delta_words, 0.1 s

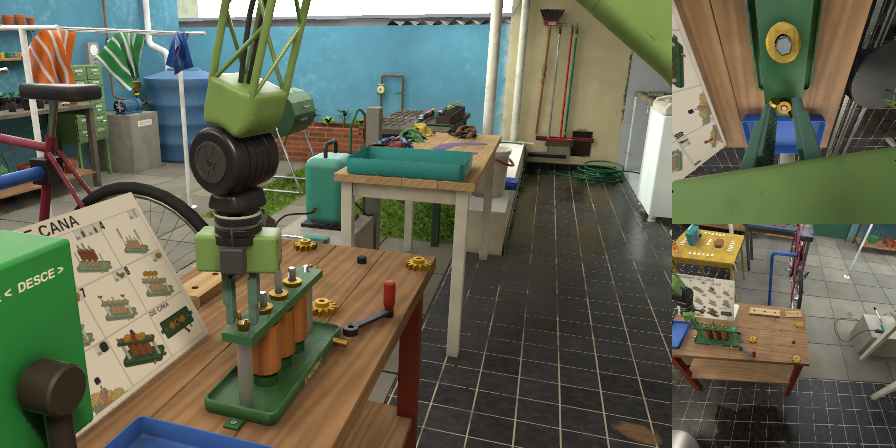R -133 381 765, 0 100 0, 100 0 -8, 21. Base. Camera 524, 0 29 96, 100 0 0

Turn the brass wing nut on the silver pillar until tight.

R right 1 up 25 near 1 tipaway 0 open 3 B500500500
